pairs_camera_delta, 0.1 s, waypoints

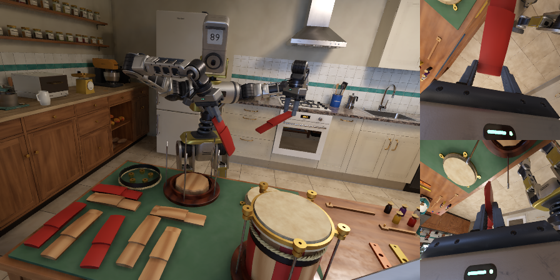R 29 -85 881, 38 76 52, -74 -8 67, 12. L 392 -138 1086, -8 93 36, -32 -37 87, 51. Base. Camera 572, 8 -93 -36

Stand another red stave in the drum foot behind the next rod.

R: position x=-12 y=+8 z=-8 rotation rx=+1.1 ry=+3.3 rz=+5.6 grip=-12 | L: position x=-8 y=+1 z=-2 rotation rx=+0.1 ry=-0.5 rz=-0.4 grip=-10 | base forward=+0 left=+0 turn_left=+0.0
